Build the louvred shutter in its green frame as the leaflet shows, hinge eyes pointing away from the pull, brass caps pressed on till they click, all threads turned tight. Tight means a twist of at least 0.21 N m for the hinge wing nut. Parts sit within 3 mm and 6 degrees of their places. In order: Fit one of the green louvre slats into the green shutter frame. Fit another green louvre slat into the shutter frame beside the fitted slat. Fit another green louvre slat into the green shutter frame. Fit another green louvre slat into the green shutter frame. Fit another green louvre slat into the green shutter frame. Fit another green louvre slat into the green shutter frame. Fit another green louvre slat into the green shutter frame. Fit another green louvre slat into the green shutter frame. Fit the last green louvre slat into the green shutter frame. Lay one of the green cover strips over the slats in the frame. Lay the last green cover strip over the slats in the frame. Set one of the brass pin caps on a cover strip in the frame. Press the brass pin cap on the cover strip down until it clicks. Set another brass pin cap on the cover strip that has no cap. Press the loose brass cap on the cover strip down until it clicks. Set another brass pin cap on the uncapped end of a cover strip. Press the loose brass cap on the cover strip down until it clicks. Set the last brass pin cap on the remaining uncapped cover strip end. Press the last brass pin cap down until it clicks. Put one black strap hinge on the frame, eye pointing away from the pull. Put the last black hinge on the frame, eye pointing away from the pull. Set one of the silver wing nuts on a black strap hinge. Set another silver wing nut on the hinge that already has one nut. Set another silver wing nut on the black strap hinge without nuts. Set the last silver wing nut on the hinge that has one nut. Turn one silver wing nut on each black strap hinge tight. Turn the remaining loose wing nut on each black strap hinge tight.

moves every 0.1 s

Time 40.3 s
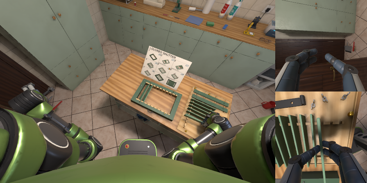C561 R624709299502600503459504409000t500491644i512509646m488509646e543657237 L352629323429526565516596479020t500519646i512482647m488482647e436657250

R440494547510469497500
R436498551512467498500
R435500552513467500500
R435500553513467501500
R436501553513466502500
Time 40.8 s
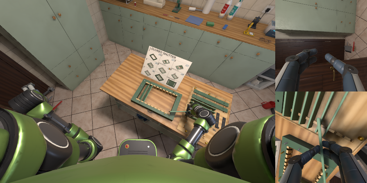C561 R597708322499598520506520402000t500491644i512509646m488509646e541656229 L352629323429526565516596479020t500519646i512482647m488482647e436657250

R436501553513466503500
R436500554513466504500
R436500554512466506500
R436500554511466507500
R437500554511466508500
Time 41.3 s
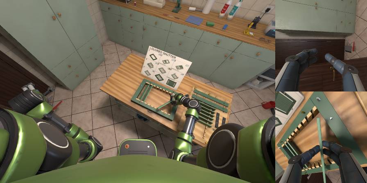C561 R568709345479593531550537422000t500491644i512509646m488509646e550657236 L352629323429526565516596479020t500519646i512482647m488482647e436657250

R437500554510467509500
R438500554509467509500
R442502551508469509500
R449505544507473509500
R466512530504482507500
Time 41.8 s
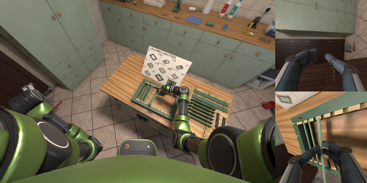C561 R543710366455585526573552456000t500491644i512509646m488509646e559656260 L352629322429526565516596479020t500519646i512482647m488482647e436657249

R482517515502490504500t500526485i500476487m500476487
R494514504
R499507500
hold
hold
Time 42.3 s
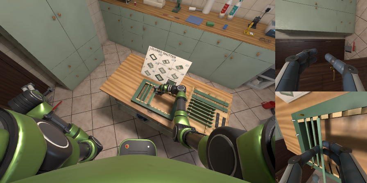C561 R540714369451584524574554461000t500491644i512509646m488509646e560654268 L352629322429526565516596479020t500519646i512482647m488482647e436657250

hold
hold
hold
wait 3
R501499500
R502500502501500500500
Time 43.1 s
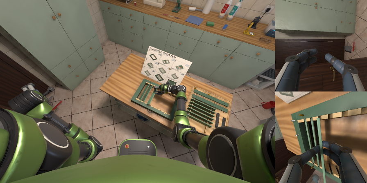C561 R540714369451584524574554461000t500491644i512509646m488509646e560654268 L352629322429526565516596479020t500519646i512482647m488482647e436657249

R504500504
R504502503
R502504502
R501506500
R500506499
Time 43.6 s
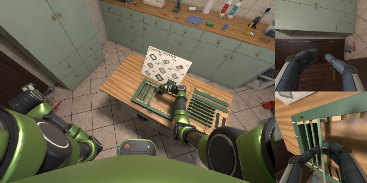C561 R541716370451584525574554461000t500491644i512509646m488509646e561653270 L352629322429526565516596479020t500519646i512482647m488482647e436657249

R499505500
R498504501
R497504501
R496505501500501500500
R496505501
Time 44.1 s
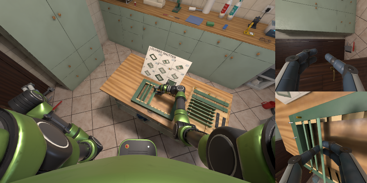C561 R540718371452584525574554461000t500491644i512509646m488509646e561653271 L352629322429526565516596479020t500519646i512482647m488482647e436657249

R496505501
R496505501t500525486m500475486
R496505501
R496505501
R497505501
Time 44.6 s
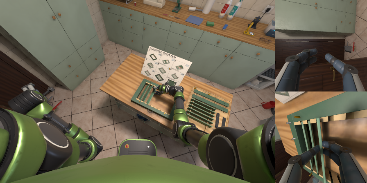C561 R538721372452584525574554460000t500491644i512509646m488509646e560652272 L352629322429526565516596479020t500519646i512482647m488482647e436657249

R497505501
R497504501
R496505501
R496505501
R496505501
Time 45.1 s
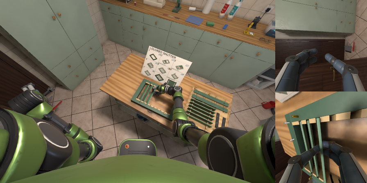C561 R536723373452584525574554460000t500491644i512509646m488509646e560652274 L352629322429526565516596479020t500519646i512482647m488482647e436657249

R496505501
R497504501
hold
hold
hold
R500499499
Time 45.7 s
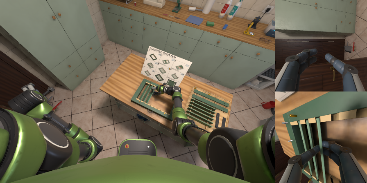C561 R535725373452584525574554460000t500491644i512509646m488509646e560651276 L352629322429526565516596479020t500519646i512482647m488482647e436657249

Rt500524487i500477487m500476486
Rt500512495i500488495m500488495
Rt500499500i500500501m500500501
Rt500499500i500502500m500502500
Rt500498500i500503500m500503500
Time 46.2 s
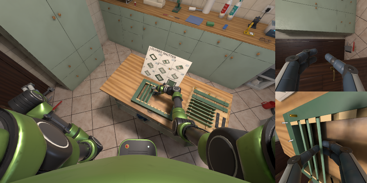C561 R535725373452584525574554460005t500489645i512511647m488511647e560651275 L352629322429526565516596479020t500519646i512482647m488482647e436657249

Rt500498499
hold
hold
Rt500499501i500502500m500502500
R503494498t500498501
R506487496t500498501i500502500m500502500
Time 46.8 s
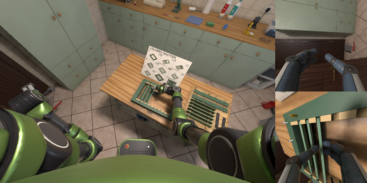C561 R535725373452584525574554460010t500486644i512513646m488513647e560651275 L352629322429526565516596479020t500519646i512482647m488482647e436657249

R513475492500501499500t500498501i500502500
R521465486500504499500m500501500
R534467475498511497500
R548479462496520494500
R558491454494528492500
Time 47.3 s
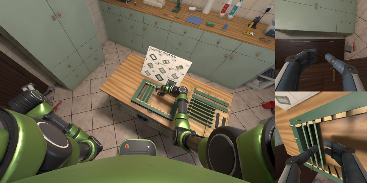C561 R547713366458586529571551451013t500484645i512515646m488515647e559656260 L352629322429526565516596479020t500519646i512482647m488482647e436657249

R562496450492531492500
R564498450491532493500
R564499450491533493500
R565500451490533493500
R565500451489533494500
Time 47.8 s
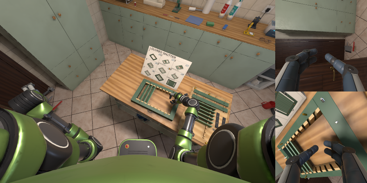C561 R575713345483593531544536417013t500484645i512515646m488515647e551657238 L352629323429526565516596479020t500519646i512482647m488482647e436657250

R565500451489532495500
R565500451489532496500
R566500451488533498500
R566500451488533499500
R567500451488533500500
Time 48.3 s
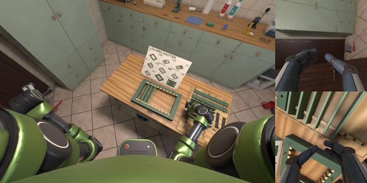C561 R603712324499598519500519402013t500484645i512515646m488515647e545657234 L352629323429526565516596479020t500519646i512482647m488482647e436657250

R567500451488532501500
R563499453488531501500
R558498457489528502500
R547498466491523502500
R534501475494516502500
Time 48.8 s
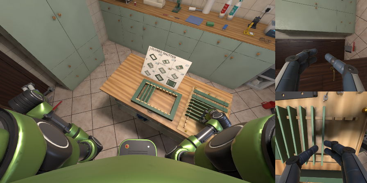C561 R629712305501600504457504410013t500484645i512515646m488515647e549657240 L352629323429526565516596479020t500519646i512482647m488482647e436657250

R520503485496510501500
hold
hold
hold
R500500499
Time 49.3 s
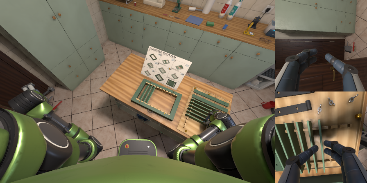C561 R634712302500600500450500414013t500484645i512515646m488515647e552657242 L352629323429526565516596479020t500519646i512482647m488482647e436657250

hold
hold
R500505499
R500512499
R500520499
R500525499
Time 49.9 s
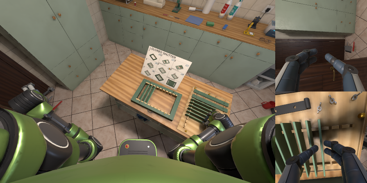C561 R634716302500600500450500414013t500484645i512515646m488515647e552657242 L352629323429526565516596479020t500519646i512482647m488482647e436657250

R500524499
R499519499t500504500i500496500m500496500
R500511499t500505500m500495500
Rt500505500i500496500m500495500
R500501499t500505500i500495500m500495500
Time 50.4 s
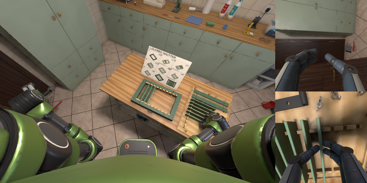C561 R634724302500600500450500414005t500489646i512511647m488511647e552657242 L352629323429526565516596479020t500519646i512482647m488482647e436657250

Rt500501500m500499500
Ri500499500m500499500
Rt500512494i500492496m500490495
Rt500524487i500483492m500481491
R500498499t500531480i500477487m500475486
R500491499t500529482
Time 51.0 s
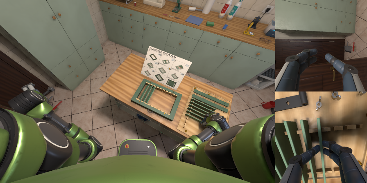C561 R634724302500600500450500414001t500491644i512509646m488509646e552657242 L352629323429526565516596479020t500519646i512482647m488482647e436657250

R500480499
R500465500500499500500t500527483i500477488
R496455503501497500500
R477463516504488499500
R456479530508477497500
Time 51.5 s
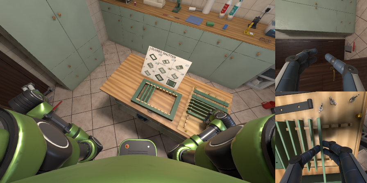C561 R632710304501600501454502411000t500492644i512509646m488509646e551657241 L352629323429526565516596479020t500519646i512482647m488482647e436657250

R441492540510470497500
R437497544512467497500
R436499545513466499500
R436500545513465500500
R436501546513465502500
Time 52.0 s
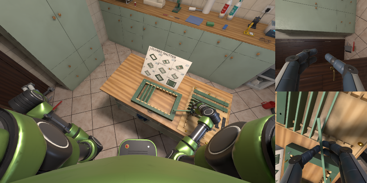C561 R606708323500598518500518402000t500492644i512509646m488509646e545657234 L352629323429526565516596479020t500519646i512482647m488482647e436657250

R437501546513465503500
R437501547513466504500
R437500547513466506500
R437500547512465507500
R438500547511465508500
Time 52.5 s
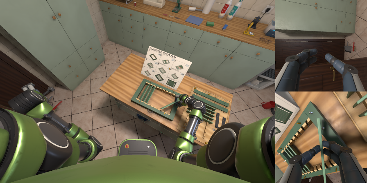C561 R580709341484594530542534416000t500492644i512509646m488509646e551657238 L352629323429526565516596479020t500519646i512482647m488482647e436657250

R438500547510465509500
R439500547509466510500
R444502543508469510500
R452506537506474508500
R468512524504483506500
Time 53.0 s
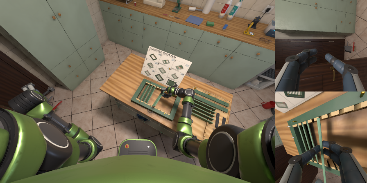C561 R551710362456586526572551454000t500492644i512509646m488509646e560656259 L352629323429526565516596479020t500519646i512482647m488482647e436657249

R484516512502491503500
R495513503
R500506500501499501500
hold
R501500499
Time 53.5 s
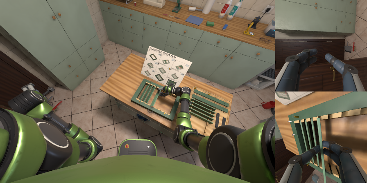C561 R547714365451584524574554461000t500492644i512509646m488509646e561654265 L352629322429526565516596479020t500519646i512482647m488482647e436657250

R500500499
hold
Rt500526484i500476487m500475486
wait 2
R501499500
R502500503
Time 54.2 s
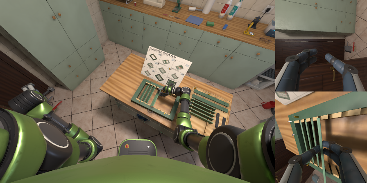C561 R547714365451584525574554461000t500492644i512509646m488509646e561654265 L352629322429526565516596479020t500519646i512482647m488482647e436657250

R502501505
R502502504500501500500
R501504502
R501505500
R500506499
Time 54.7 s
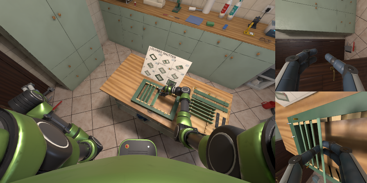C561 R548716367452584525574554460000t500492644i512509646m488509646e562654267 L352629322429526565516596479020t500519646i512482647m488482647e436657249

R499506500
R498505501
R497505501
R496505501
R496505501
